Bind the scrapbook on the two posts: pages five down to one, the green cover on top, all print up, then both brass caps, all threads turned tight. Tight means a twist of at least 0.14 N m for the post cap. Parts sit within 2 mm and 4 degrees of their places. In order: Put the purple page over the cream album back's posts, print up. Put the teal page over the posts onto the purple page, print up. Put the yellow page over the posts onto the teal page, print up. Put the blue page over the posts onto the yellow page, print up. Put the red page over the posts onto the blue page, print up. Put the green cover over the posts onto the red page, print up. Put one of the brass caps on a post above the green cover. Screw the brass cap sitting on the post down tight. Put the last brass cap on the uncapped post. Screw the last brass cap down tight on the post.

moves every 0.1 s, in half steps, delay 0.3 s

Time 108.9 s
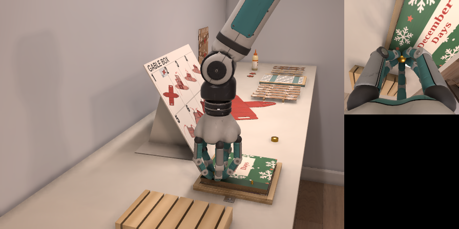C519 R526601438500600500550500414016t500483646i516495646m509513646r491513646l485495646e584455425

R503498501500606500500
R503498501500608500500
R503498501500608500500
R503498501500608500500i486506492r507489493l515503492
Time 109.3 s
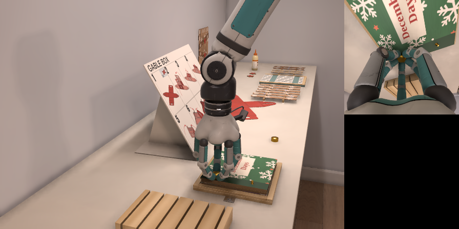C519 R526601438500600500473500404016t500483646i516494646m509513646r491513645l485495646e584455425

R503498501500606500500
R503498501500606500500
R503498501500608500500
R503498501498608501500
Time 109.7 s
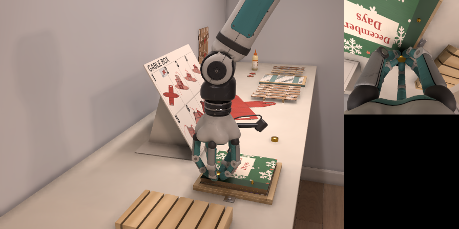C519 R526601438500600500412500452016t500483646i516495646m509513646r491513645l485495646e584455425

R503498501498608501500
R502498499500608500500
R502498499500608500500
R502498499500606500500t500511495l515502492
